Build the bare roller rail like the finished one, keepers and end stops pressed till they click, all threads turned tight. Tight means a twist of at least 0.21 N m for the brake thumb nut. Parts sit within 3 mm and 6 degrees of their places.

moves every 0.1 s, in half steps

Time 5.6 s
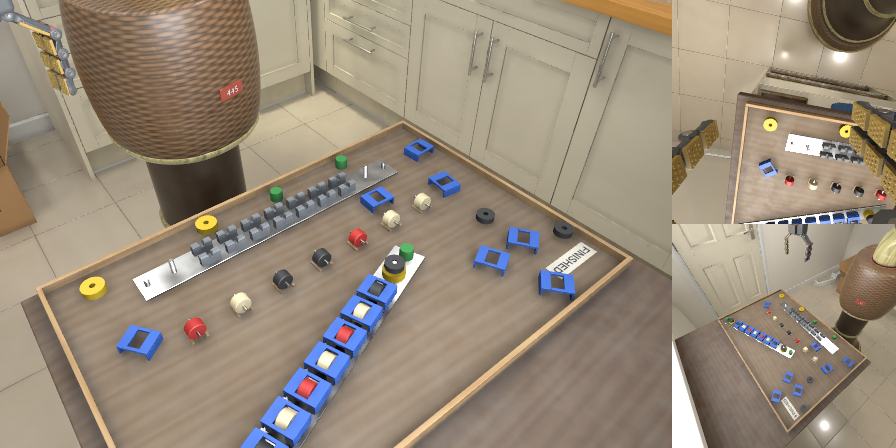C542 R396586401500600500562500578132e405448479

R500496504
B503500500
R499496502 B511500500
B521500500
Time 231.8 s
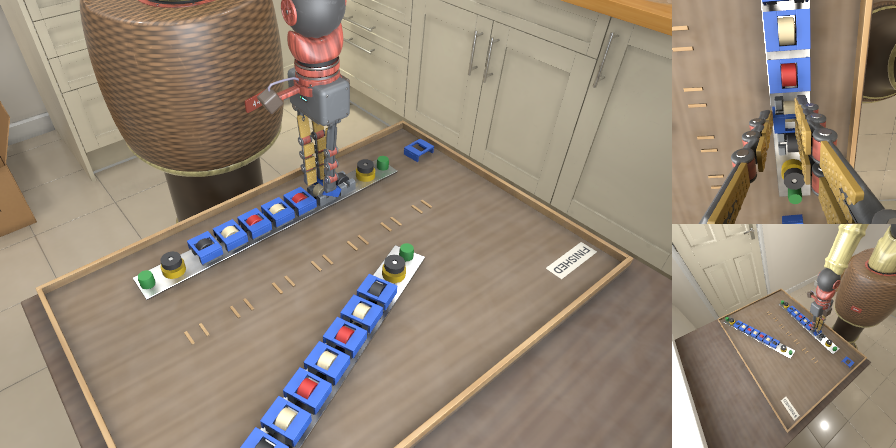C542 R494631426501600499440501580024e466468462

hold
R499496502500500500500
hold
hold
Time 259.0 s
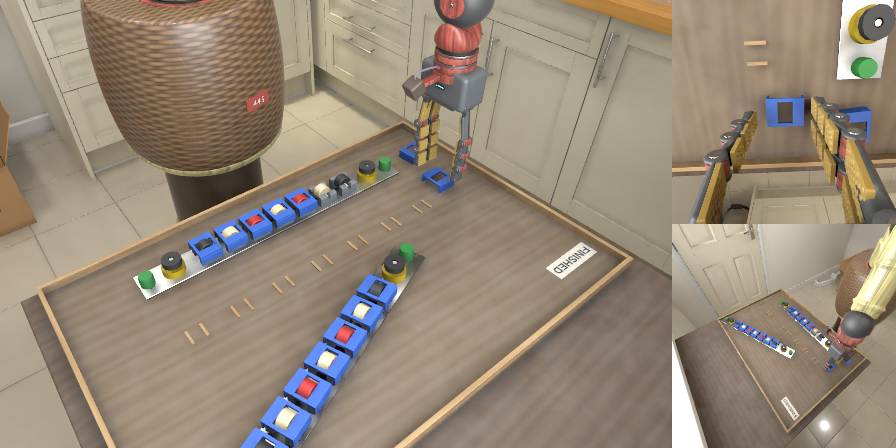C542 R545633438500600501438500579059e493480472

hold
hold
R497506501497502501500
R496514503
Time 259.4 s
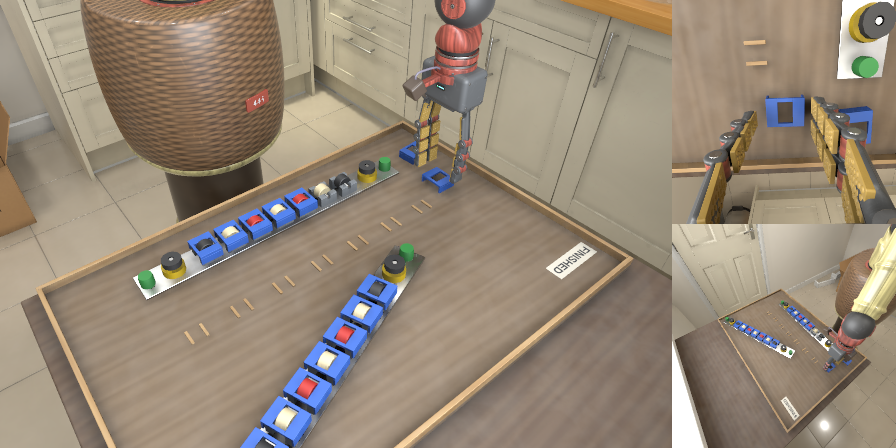C542 R545635438500600500439500579059e493480473

R496520503
R498520499501500498460
R496516500501500498460
R496508500500500500460
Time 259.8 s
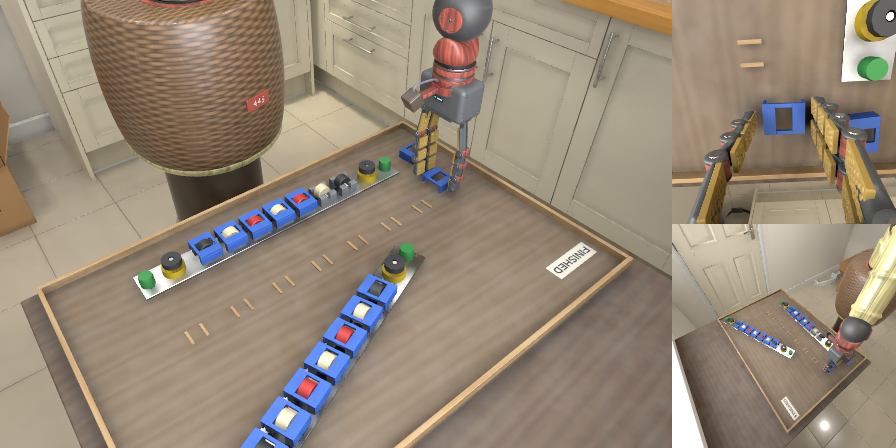C542 R545639438500600500439500579059e495483471

hold
hold
R498496499500500500460
R498498499500500500460
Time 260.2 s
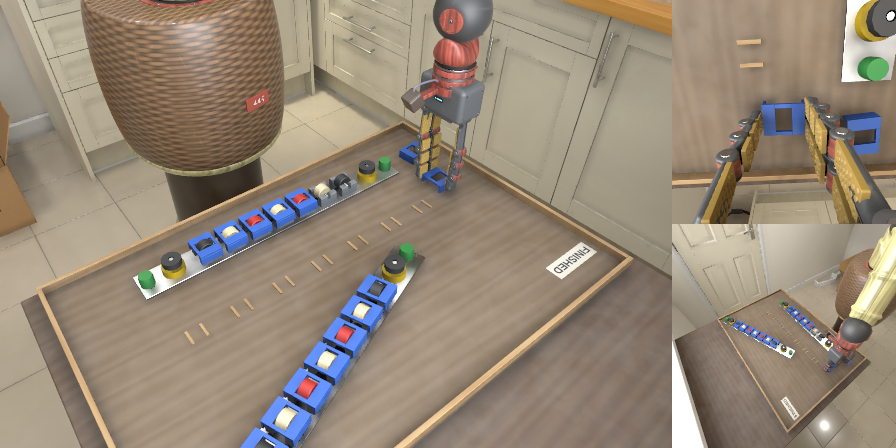C542 R545639438499600500439500579044e495484471

R498498499500500500490
R497498501500500500490
R497498501500500500490
hold
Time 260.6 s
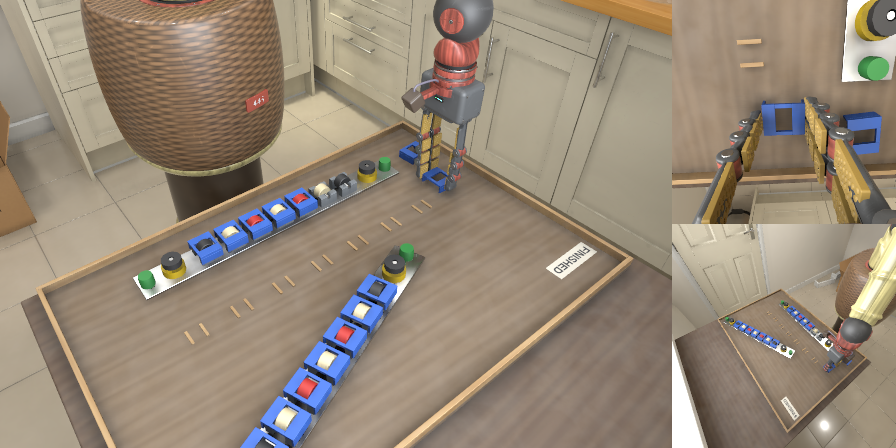C542 R545639438500600500439500579044e495484472

hold
R497486501
R494472499
R483458494
R466454493
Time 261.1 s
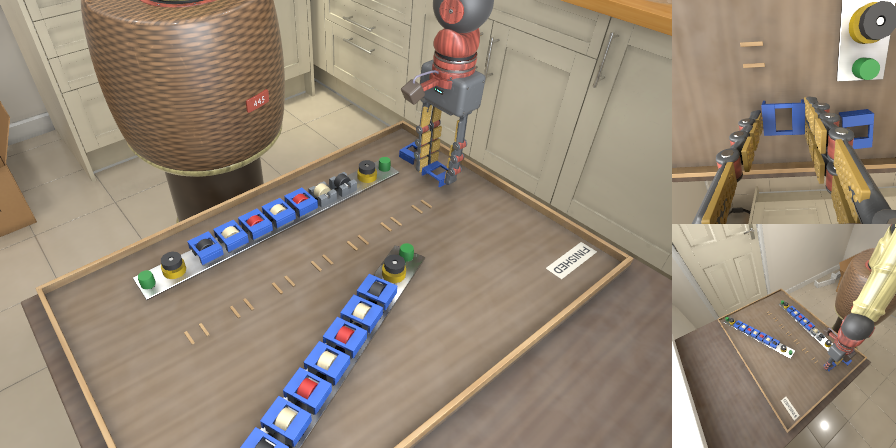C542 R544635438499600500439500579044e493480472

R443462489
R424474484
R407486478
R397490475
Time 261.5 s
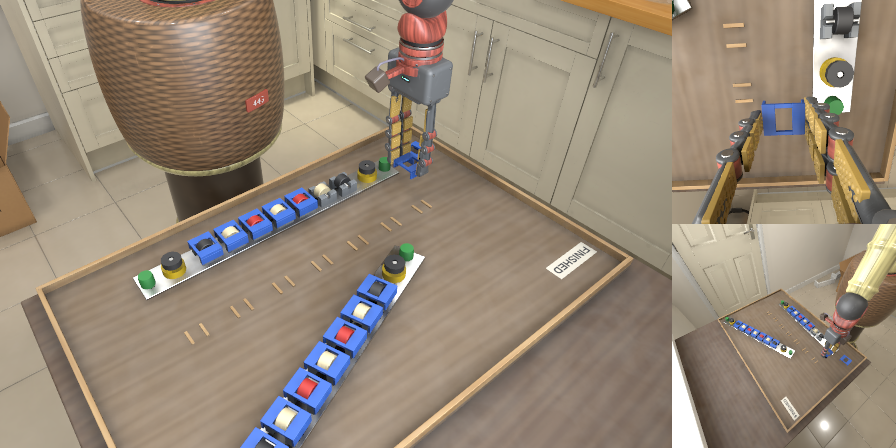C542 R529629435500600500439500579044e483472471

R391494477
R393494478500498500500
R401498480
R412502480
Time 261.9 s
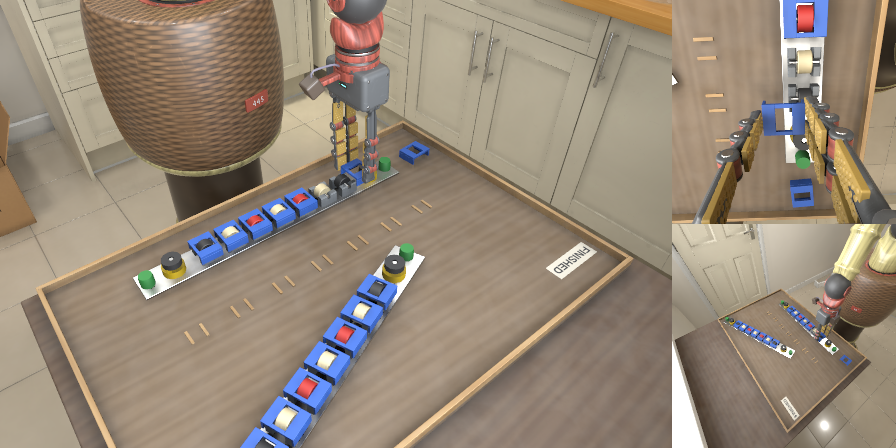C542 R506628430501600500438501579044e471468467

R432502485
R451502490
R469500494
R481500498
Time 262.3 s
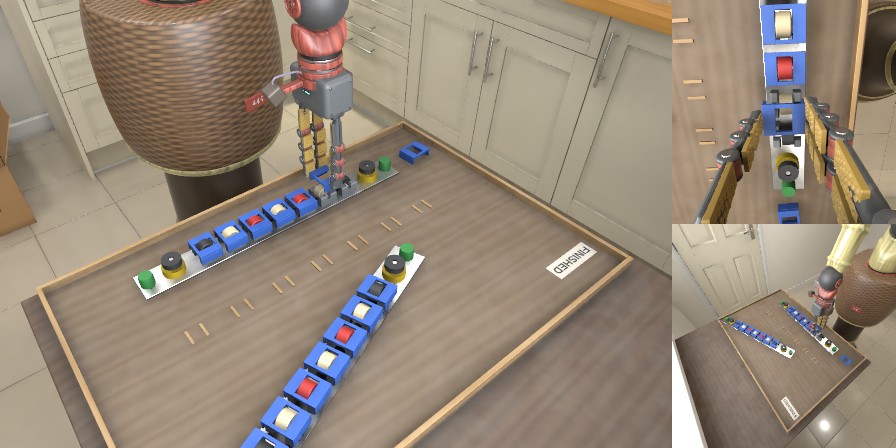C542 R495629427500600500438500579044e465467465

hold
hold
hold
hold
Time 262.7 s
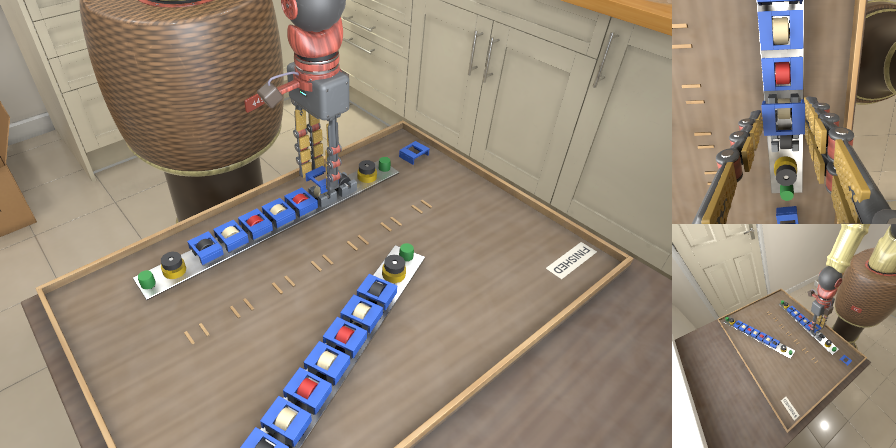C542 R494630427500600500438500579044e465467465

hold
R499498502
hold
hold
R499496502
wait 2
R497502501
R497508501500502500500
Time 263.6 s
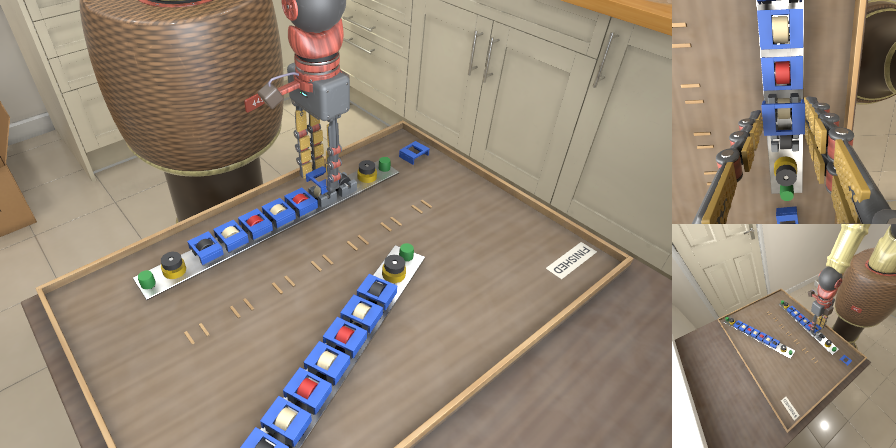C542 R494630427500600500438500579044e465467465

R499518502
R499524502
R497520501
R496512503
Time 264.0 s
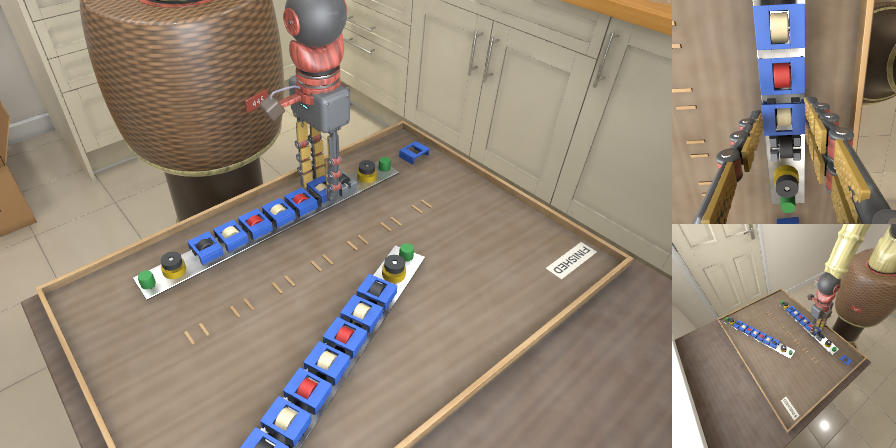C542 R494635427500600500439500579044e467471462

R498508504
R499510502
R499514502
R499518502
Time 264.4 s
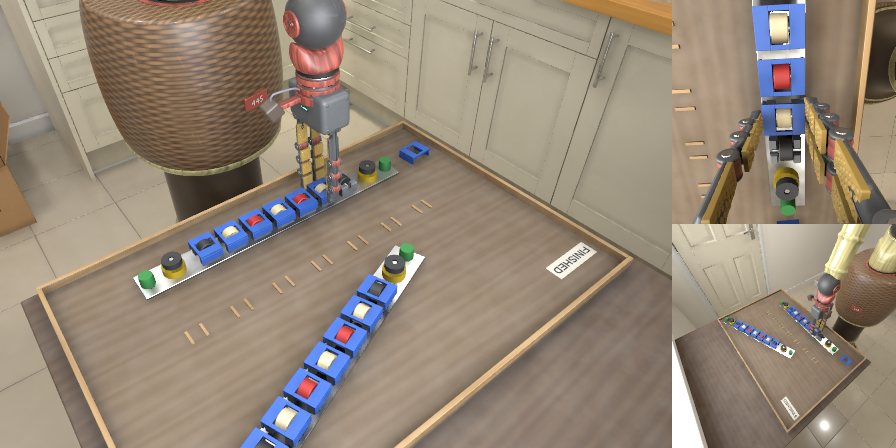C542 R494636427500600500439500579044e468472462

R498524504
R498528504
hold
hold
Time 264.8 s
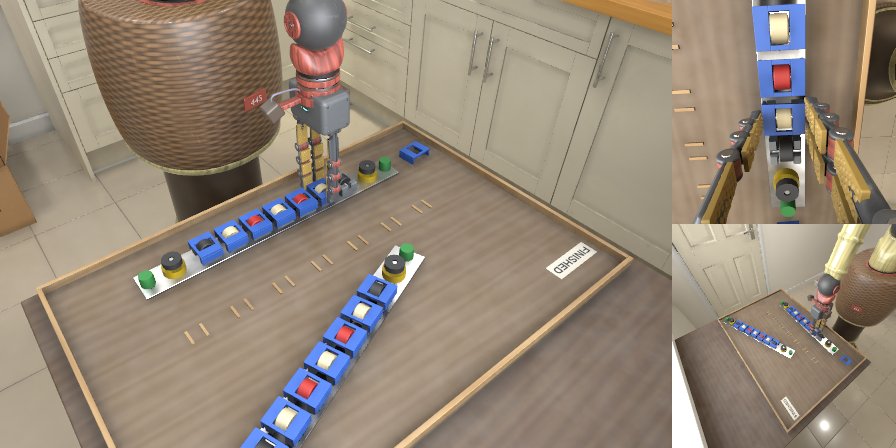C542 R494636427500600500439500579044e468473461

R498516504
R498506504
R498498504
R498492504
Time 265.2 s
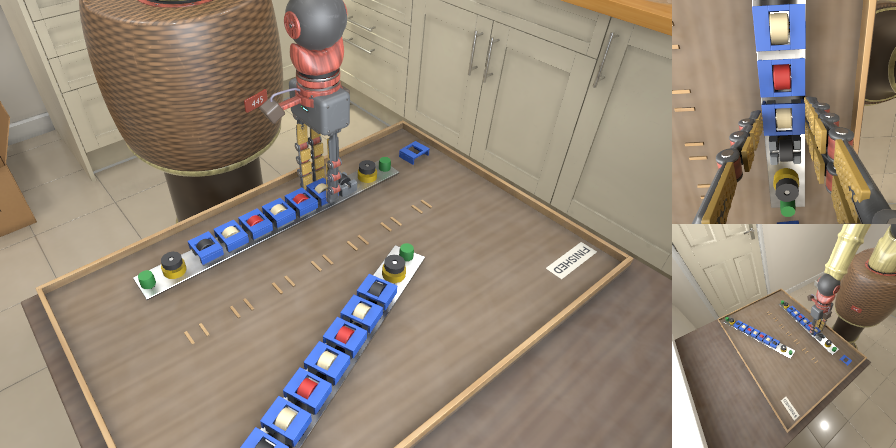C542 R494636427500600500439500579044e468472462

hold
hold
R498490504500500500510
R499490502500500500509
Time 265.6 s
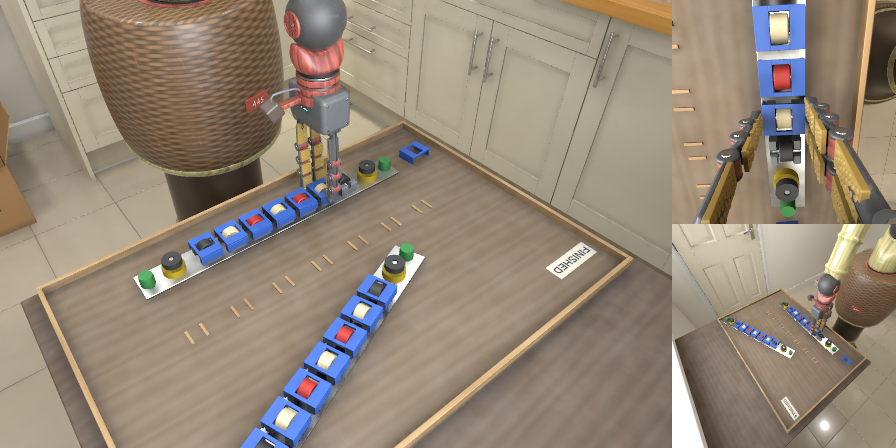C542 R494636427499600500439500579044e467472462

hold
R499492502
R498498504
hold
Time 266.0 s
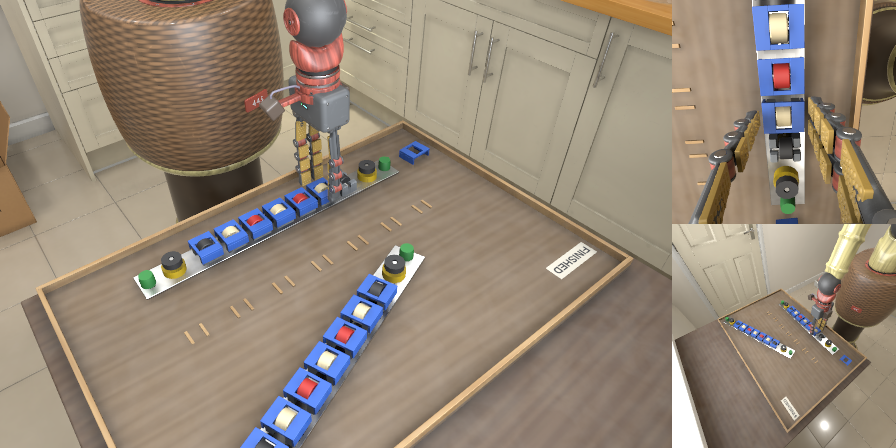C542 R494635427500600500439500579053e467471462

R500490500
R497474501
R504466506500508500506
R516474517500520500500
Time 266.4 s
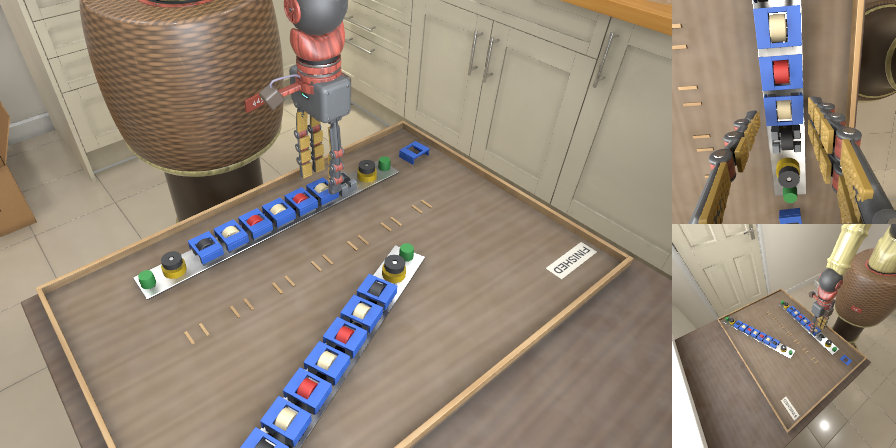C542 R495631428500600500442500582053e466468464

R535486530500538500500
R554492541500554500500
R568494552500568500500
R581494563500578500500
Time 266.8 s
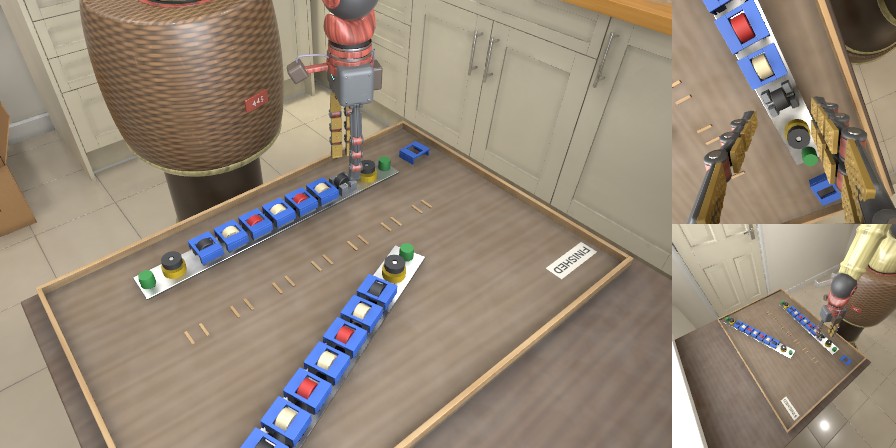C542 R508629437499600499482500598059e472467470

R586496570501584498500
R586496570501584498500
R582502565501582498500
R575508560501576498500
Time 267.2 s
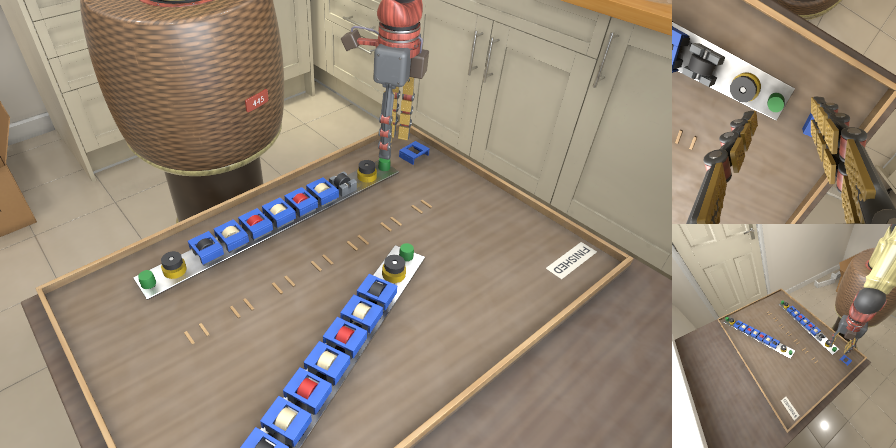C542 R527630452499600499543501590059e482469479

R561512549501566498500
R545512537501552498500
R528510524501536498500
R515506514501522498500
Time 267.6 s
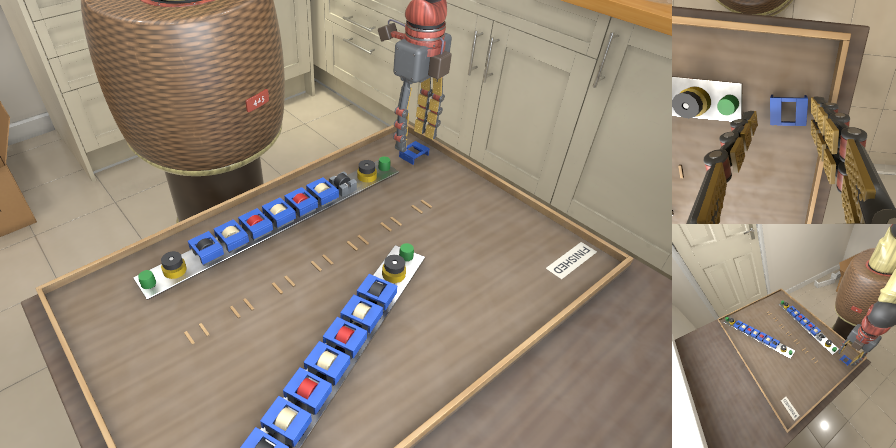C542 R536633459499600499571501570059e489472484

R508502506501510498500
R501498503
hold
R497496501501500498500
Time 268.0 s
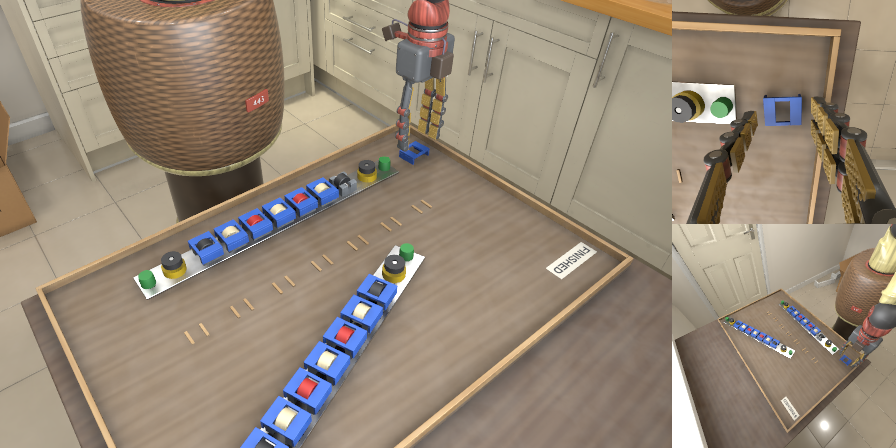C542 R537633460500600500573501568059e490473484

hold
R496498498
R496504498
R496512498500502500500
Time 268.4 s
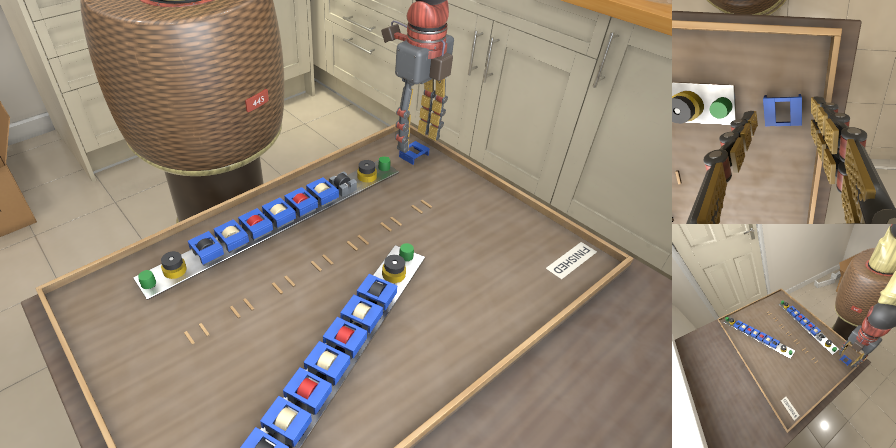C542 R537634460500600500573500568059e490473484

R496518498
R496520498
R496518498500500500460
R497512501500500500460
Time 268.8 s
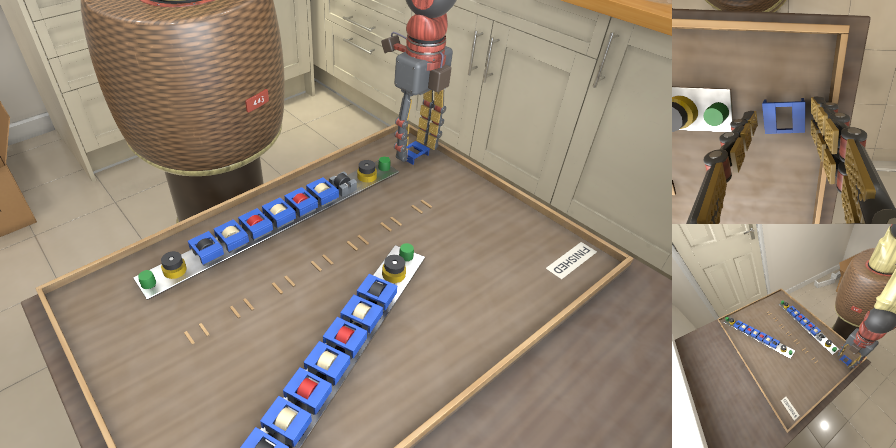C542 R537639459499600500574500568059e493477482

R497504501500500500460
hold
R497496501501500498460
R497498501501500498460
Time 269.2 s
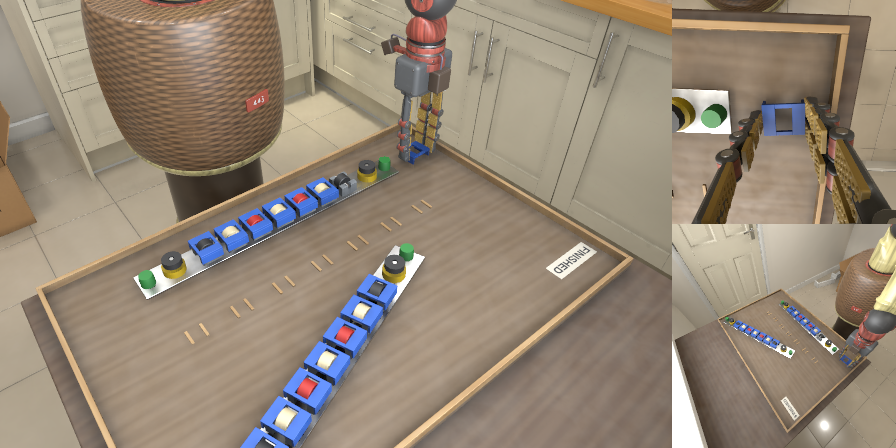C542 R537639460500600500574500568044e493477482

R496498498500500500490
R496498498500500500490
R498498499500500500490
hold
